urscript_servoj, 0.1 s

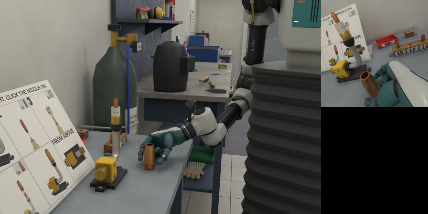R joints -21 8 89 -65 -28 153, 399 -319 850, 80 17 -57, 21 -98 0, 33, tips 15 14 124, 16 79 126, 6 44 74, -10 40 66, -21 39 59. Torso joints 462. Base. Camera 1182 364 1256, -75 -62 -23, -64 77 2
servoj([-0.3631, 0.1402, 1.5498, -1.1310, -0.4868, 2.6688])
rq_move(169)
set_thumb([0.015, 0.014, 0.124])
set_index([0.016, 0.079, 0.126])
set_middle([0.006, 0.044, 0.074])
set_ring([-0.010, 0.040, 0.066])
set_little([-0.021, 0.039, 0.059])
set_torso([0.462])
set_base([0.000, 0.000, 0.0000])

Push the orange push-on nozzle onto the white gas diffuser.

servoj([-0.3643, 0.1408, 1.5524, -1.1273, -0.4873, 2.6651])
rq_move(172)
set_thumb([0.015, 0.017, 0.124])
set_index([0.016, 0.077, 0.126])
set_ring([-0.010, 0.040, 0.065])
set_base([0.000, 0.000, 0.0003])
